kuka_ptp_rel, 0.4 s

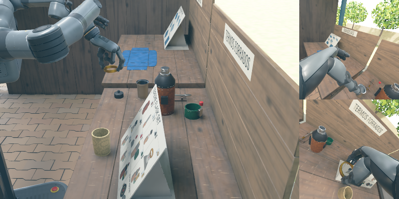R joints 77 75 -59 124 -115 97 -88, 479 -164 316, 1 0 -100, 87 -50 1, 50, tips 16 12 124, 26 78 125, 6 79 124, -14 43 57. L joints -20 94 32 138 -135 55 -55, 507 241 383, 65 -48 -59, -67 -73 -15, 96, tips 17 13 122, 29 -106 123, 6 -107 125, -18 -107 121. Torso joints 667. Base. Camera 275 -1299 750, 27 85 -46, 95 -31 -1

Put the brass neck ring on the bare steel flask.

R: PTP_REL {A1 0.17, A2 0.79, A3 0.48, A4 1.48, A5 0.48, A6 0.45, A7 0.75}
R: GRIP(35.5)
L: PTP_REL {A1 -1.66, A2 -2.92, A3 2.64, A4 1.41, A5 0.19, A6 1.20, A7 -2.15}
SET_base({forward 87.6, left -0.1, turn_left -0.12})
